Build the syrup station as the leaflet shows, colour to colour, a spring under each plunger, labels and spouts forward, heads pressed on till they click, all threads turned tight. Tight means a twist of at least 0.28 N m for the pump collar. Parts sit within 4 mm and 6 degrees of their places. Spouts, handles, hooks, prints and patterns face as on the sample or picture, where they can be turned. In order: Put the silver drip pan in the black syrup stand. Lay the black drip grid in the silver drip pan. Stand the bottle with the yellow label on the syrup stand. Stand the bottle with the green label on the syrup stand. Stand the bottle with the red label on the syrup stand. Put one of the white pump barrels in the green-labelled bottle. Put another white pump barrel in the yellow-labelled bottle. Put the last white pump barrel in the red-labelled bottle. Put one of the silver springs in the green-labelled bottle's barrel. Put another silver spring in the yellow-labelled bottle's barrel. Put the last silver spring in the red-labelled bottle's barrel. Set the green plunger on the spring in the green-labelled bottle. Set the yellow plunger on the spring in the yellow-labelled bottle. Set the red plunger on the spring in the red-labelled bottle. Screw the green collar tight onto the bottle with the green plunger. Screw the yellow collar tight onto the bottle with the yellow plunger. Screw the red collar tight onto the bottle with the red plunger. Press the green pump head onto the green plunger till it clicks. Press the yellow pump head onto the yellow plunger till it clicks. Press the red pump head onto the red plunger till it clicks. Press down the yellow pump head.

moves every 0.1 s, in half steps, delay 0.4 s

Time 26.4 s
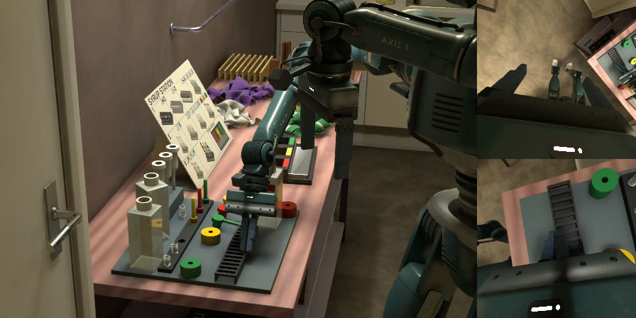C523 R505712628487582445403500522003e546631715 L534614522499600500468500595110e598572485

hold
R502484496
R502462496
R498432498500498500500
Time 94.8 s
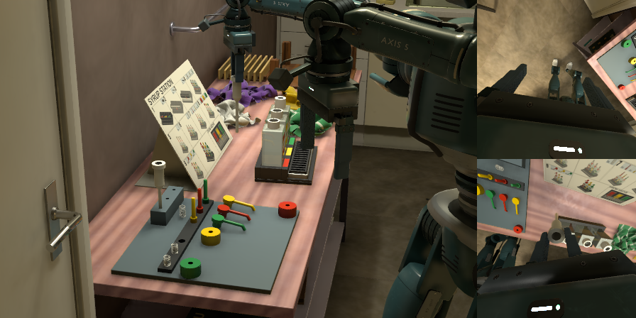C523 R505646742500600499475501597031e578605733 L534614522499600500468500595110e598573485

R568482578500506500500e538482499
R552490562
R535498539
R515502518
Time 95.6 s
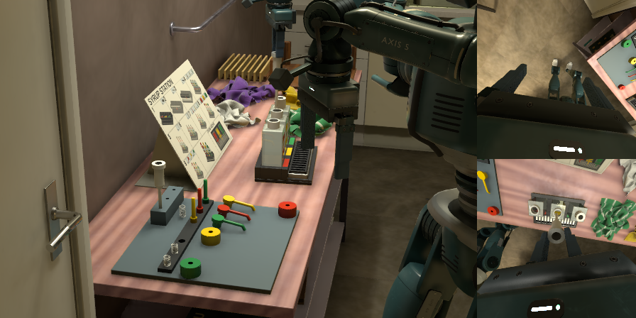C523 R530640769500600499480501598031e593601734 L534614522499600500468500595110e598572485

R500518498
R500530500
R500542500
R500558500
R500572500e508518500
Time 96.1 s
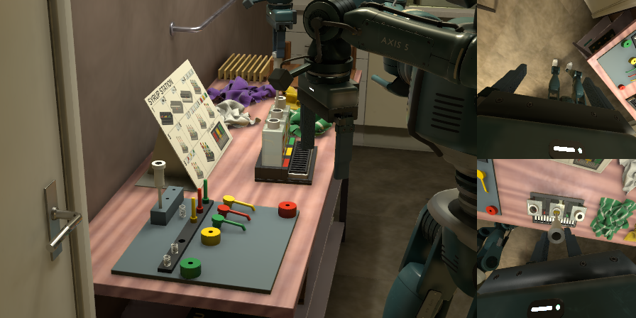C523 R530641769500600499480501598031e593601734 L534614522499600500468500595110e598572485

R500576500
R500578500
R500574500
R500570500
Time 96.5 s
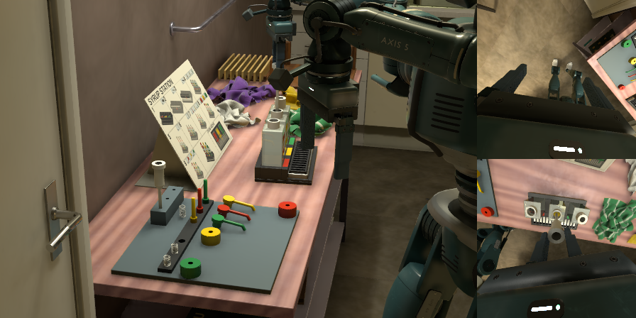C523 R529652769500600499481501598031e595603734 L534614522499600500468500595110e598573485

R500560500
R500550500e496514502
R500536500
R500522500
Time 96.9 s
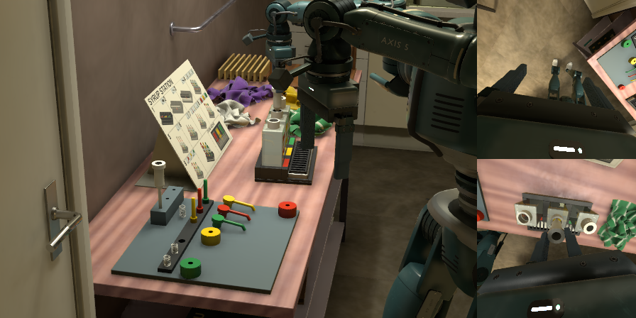C523 R529669769500600499480501598031e594605734 L534614522499600500468500595110e598573485

R500510500
hold
R500502500
hold
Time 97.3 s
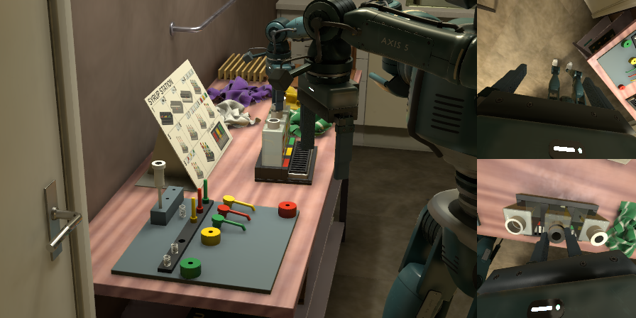C523 R529678769500600499481501598031e593607734 L534614522499600500468500595110e598573485

R500502500500502500511
hold
hold
hold
hold
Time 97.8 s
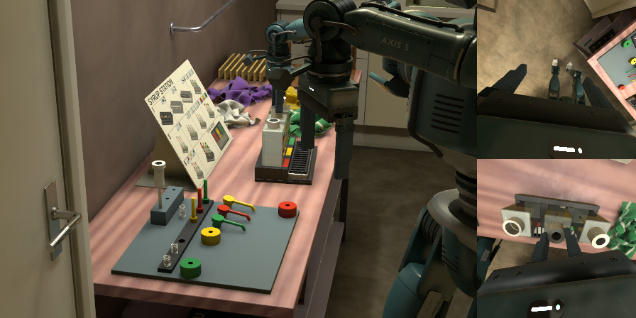C523 R529679769500600499481501598031e593607734 L534614522499600500468500595110e598573485

hold
R500482500
R496464494500500500504
R479462471
R458470447
R442482428
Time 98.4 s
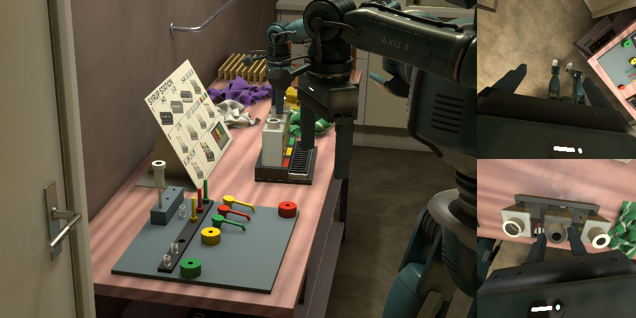C523 R529679769500600499481501598042e593607734 L534614522499600500468500595110e598573485

R436490418e468504501
R435494414e460506499
R431496414e450506499
R431498414
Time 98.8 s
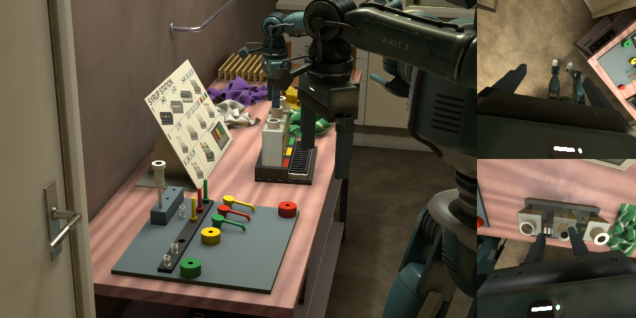C523 R523671761500600500481500598046e591605734 L534614522499600500468500595110e598573485

R433500414
R435502414
R433502414
R431500414
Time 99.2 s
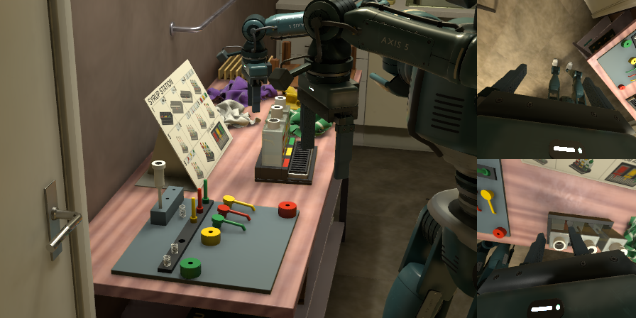C523 R509670743500600500481500598046e580606733 L534614522499600500468500595110e598573485

R431502412
R433504414
R433504414
R434504416
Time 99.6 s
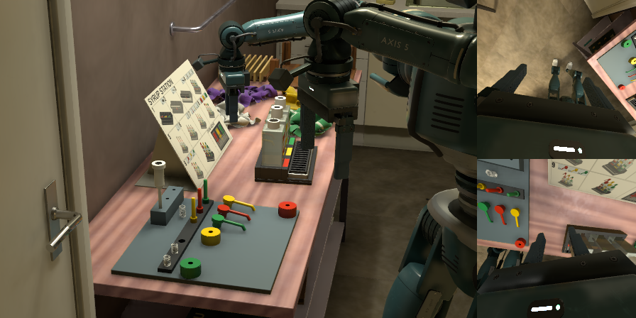C523 R494670724500600500481500598046e565607730 L534614522499600500468500595110e598573485

R435504414
R433504414e424500446
R433506414
R434506416
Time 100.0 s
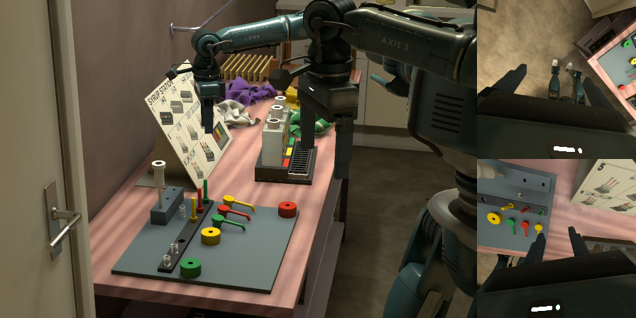C523 R479671705500600500481500598046e549609722 L534614522499600500468500595110e598573485

R438512420
R452514439
R469512461
R485506482
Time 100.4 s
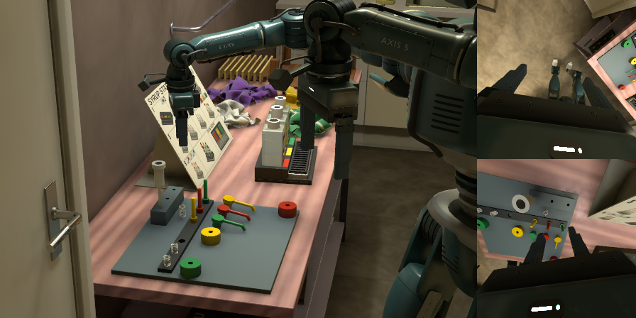C523 R464672687500600500481500598046e532609708 L534614522499600500468500595110e598573485

hold
hold
hold
R500512502
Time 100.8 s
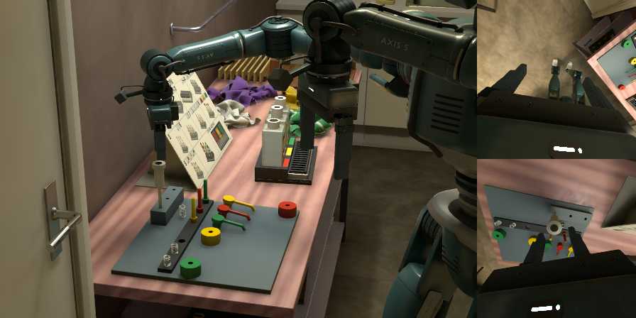C523 R455675675500600500481500598046e525611699 L534614522499600500468500595110e598573485

R500526502
R502530500
R502526498
R500514500
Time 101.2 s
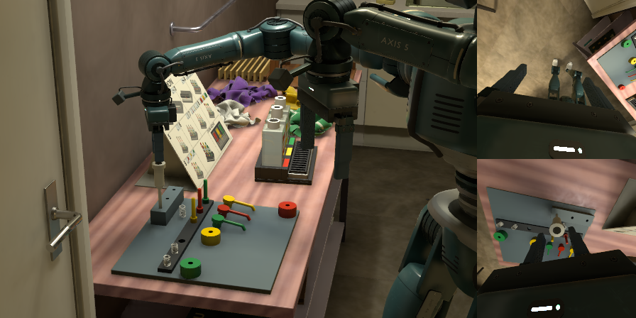C523 R455675675500600500481500598046e525611699 L534614522499600500468500595110e598573485

hold
R500500500
R500500500500500500484
hold
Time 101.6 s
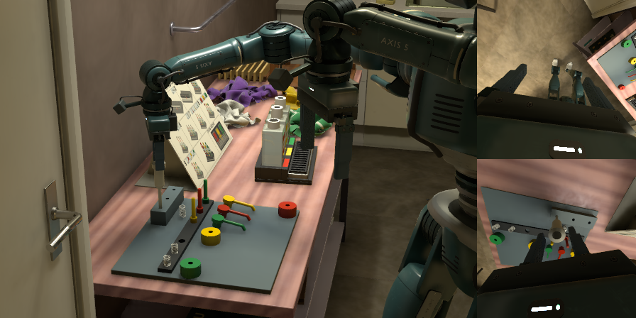C523 R455681675500600500481500598046e525613698 L534614522499600500468500595110e598573485

hold
hold
hold
hold
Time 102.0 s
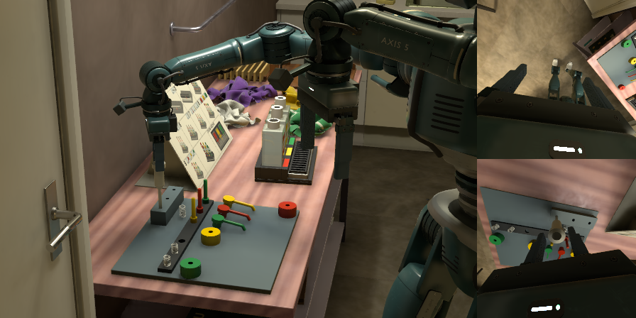C523 R455681675500600500481500598035e525613698 L534614522499600500468500595110e598573485

R500482500500500500490
R500462500500500500490
R500446500500500500490
R504440504
R521442523
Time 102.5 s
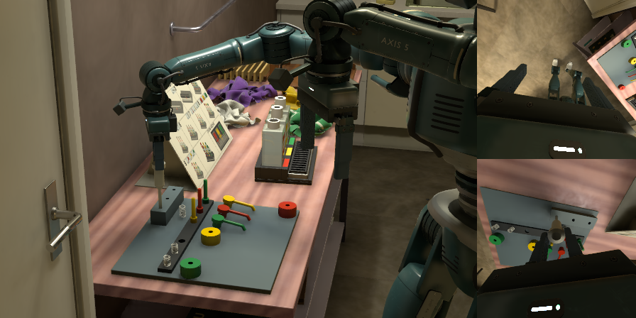C523 R455679675500600500481500598031e525613698 L534614522499600500468500595110e598573485

R541448545
R556456562
R566460570
R570464572
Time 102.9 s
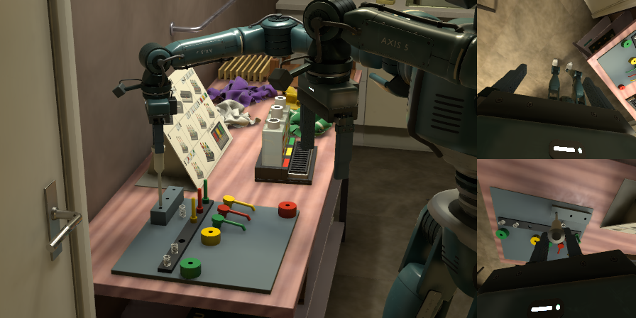C523 R457667677500600500481500598031e527608702 L534614522499600500468500595110e598573485

R572466572
R572468574
R572470576
R570472574
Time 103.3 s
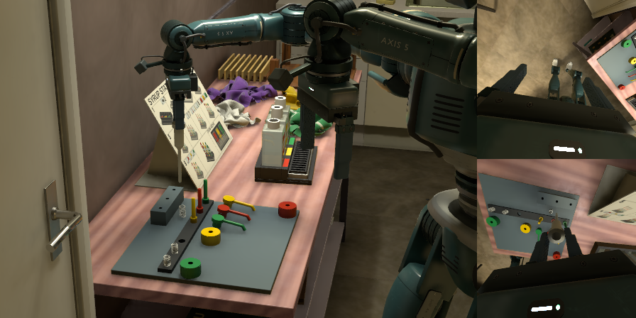C523 R470658691499600500481500598031e541606716 L534614522499600500468500595110e598573485

R570470574
R572472576
R572474576
R574474576e571514518 Le500500500
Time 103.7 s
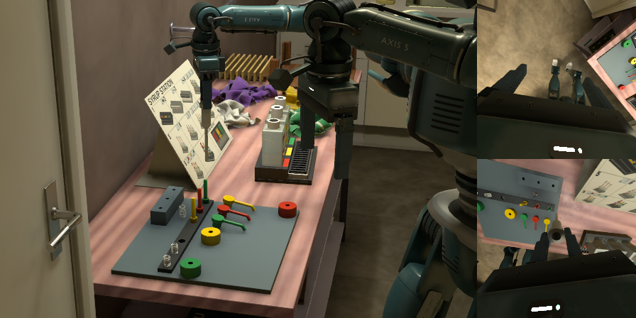C523 R486652707500600500481500598031e558606727 L534614522499600500468500595110e598573485

R572474574
R572476576
R574478576500500498500e568490508
R572480574e568470504 Le502498500
